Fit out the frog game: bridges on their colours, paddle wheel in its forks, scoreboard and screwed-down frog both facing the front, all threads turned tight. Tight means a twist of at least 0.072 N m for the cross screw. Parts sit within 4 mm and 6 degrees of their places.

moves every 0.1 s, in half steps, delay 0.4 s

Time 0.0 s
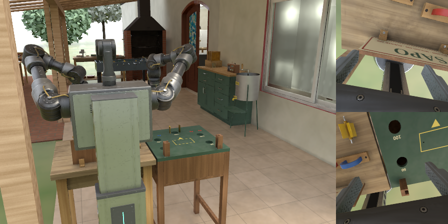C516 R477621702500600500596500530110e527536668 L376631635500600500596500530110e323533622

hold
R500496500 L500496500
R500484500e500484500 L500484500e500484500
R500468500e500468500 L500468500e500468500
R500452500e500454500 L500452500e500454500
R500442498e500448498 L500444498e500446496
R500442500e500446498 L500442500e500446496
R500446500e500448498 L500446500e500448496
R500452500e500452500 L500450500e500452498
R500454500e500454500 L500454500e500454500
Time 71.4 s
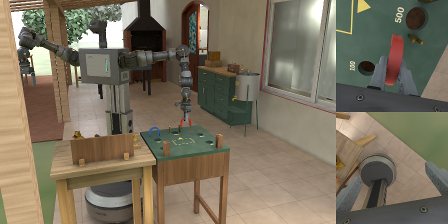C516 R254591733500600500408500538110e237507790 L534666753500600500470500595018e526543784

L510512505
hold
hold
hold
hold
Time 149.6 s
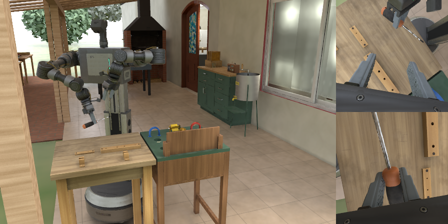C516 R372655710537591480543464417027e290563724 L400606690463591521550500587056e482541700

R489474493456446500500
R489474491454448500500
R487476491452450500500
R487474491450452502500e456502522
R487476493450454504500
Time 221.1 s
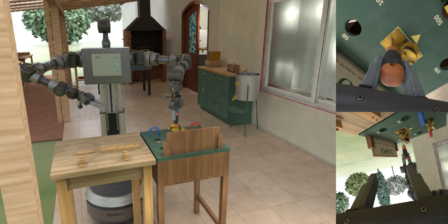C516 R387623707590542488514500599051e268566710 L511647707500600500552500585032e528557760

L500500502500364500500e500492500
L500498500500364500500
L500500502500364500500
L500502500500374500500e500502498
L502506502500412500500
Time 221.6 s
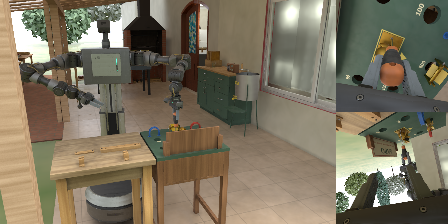C516 R387623707590542488514500599051e268566710 L512647706500600500448500585032e528557760

L500508500
L500510500500498500500
L500510500500520500500
L500510500500562500500e497494494
L500510500500602500500e497488494
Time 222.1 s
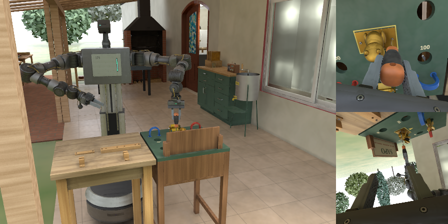C516 R387623707590542488514500599051e268566710 L512648707500600500400500500032e528557760

L500510500500628500500e498486496
L500510500500634502500e500490496
L500510500500636502500e500490496
L500510500500638502500e498490496
L500510500500636500500e498494496
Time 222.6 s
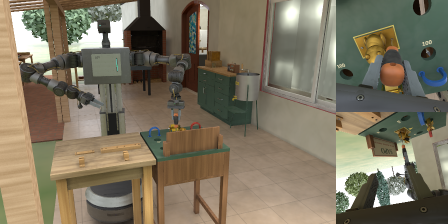C516 R387623707590542488514500599051e268566710 L512648707500600500405500530032e528556760

L500510500500636500500
L500510500500636500500
L500510500500634502500
L500510502500634500500
L500510502500636500500e495488494
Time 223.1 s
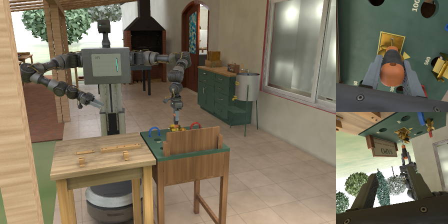C516 R387623707590542488514500599051e268566710 L512648706500600500483500598032e527553759

L500510502500636500500e495486494
L500510500502636500500e500494496
L500510502502636500500
L502510502502636502500e500508500
L502510502500636502500e500506502
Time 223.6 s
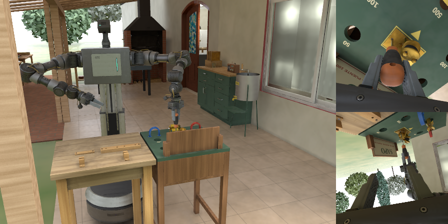C516 R387623707590542488514500599051e268566710 L511648707500600500579500561032e527550758

L502510502500636502500
L502510502500636502500
L502510500502636500500e504506502
L502510500502636500500e504510504
L502510500500626500500e500502500
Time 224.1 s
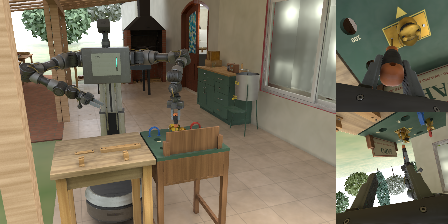C516 R387623707590542488514500599051e268566710 L511648707501600500590499457032e526549757

L502510502500586502500e500498500
hold
hold
hold
L500502500500454500500
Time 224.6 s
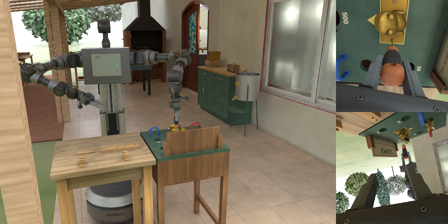C516 R387623707590542488514500599051e268566710 L511648707501600500505500400032e526548757

L500494502500404500500
L500492500500370502500
L500494502500364502500
L498498500500366500500
L498498500500366498500e502510502
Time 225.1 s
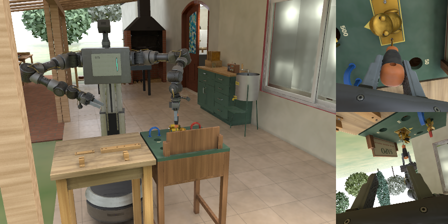C516 R387623707590542488514500599051e268566710 L511648707501600500495500400032e526548757

L500498500500366498500
L500500498500364500500
L500500500500366500500
L500500500500364500500
L500500500500362500500e502512502
